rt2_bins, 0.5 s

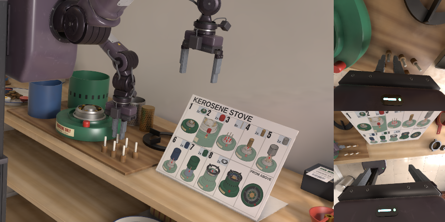R 390 -364 399, 0 0 -100, 0 -100 0, 110. L 447 13 66, 0 0 -100, 26 -97 0, 22. Base. Camera -718 -1236 703, 72 63 -29, 68 -72 12

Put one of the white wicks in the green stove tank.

0 128 128 128 128 128 128 0 126 129 128 127 129 130 239 128 128 128
